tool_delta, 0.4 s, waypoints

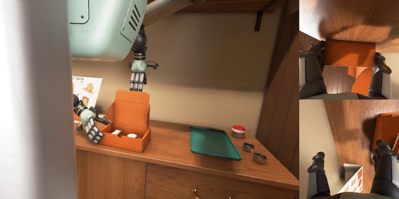R -41 104 816, 7 96 25, -25 26 -93, 126, tips 0 -76 145, 23 74 147, 0 74 147, -23 74 147. L -191 316 692, 80 56 -20, 24 0 97, 122, tips 0 75 145, 23 -65 147, 0 -65 147, -23 -65 147. Base. Camera 354, 1 21 98, 100 -6 0

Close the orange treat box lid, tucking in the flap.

R490578491500500500500t500500500i500500500m500500500r500500500 L501500500500501500484t500473507i500520503m500517503r500512502 B500500500
